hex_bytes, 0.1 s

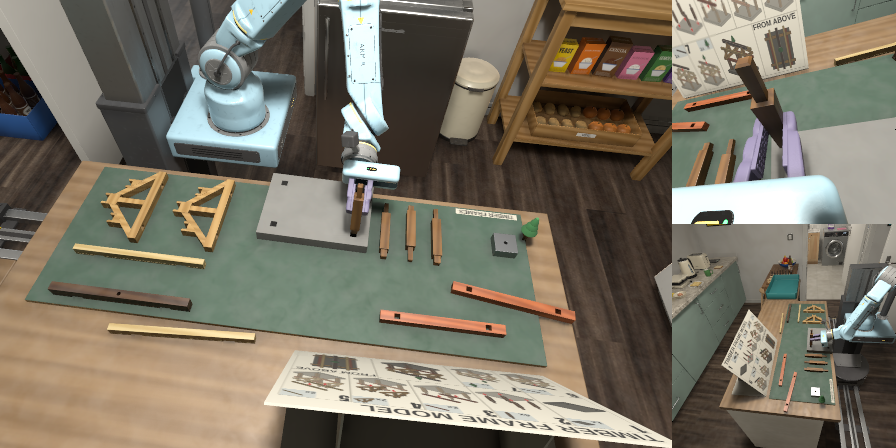R 57 616 497, -13 26 -96, -99 0 13, 17. Camera 727, 3 80 60, 100 -4 0

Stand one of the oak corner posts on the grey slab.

7E0800807800800800FE4
